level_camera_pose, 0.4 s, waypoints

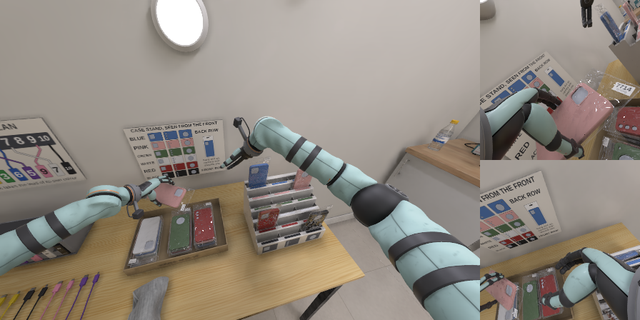R -49 336 448, -80 57 -20, 23 59 77, 47, tips 13 10 105, 20 69 106, 6 69 106. L -287 454 430, 21 91 37, -32 42 -85, 76, tips 12 4 104, 18 -84 105, 3 -85 105. Base. Head 6 32. Camera 674, 0 57 82, 100 0 0
R488584362420557480523559577047t500500500i500500500m500500500 L428613357521591537468542415076t500500500i500500500m500500500 B500500500 E500500

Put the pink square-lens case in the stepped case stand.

R478589366409540490524573564047 L435604362518585549498550414061t500487501i500509501m500502500 E500501
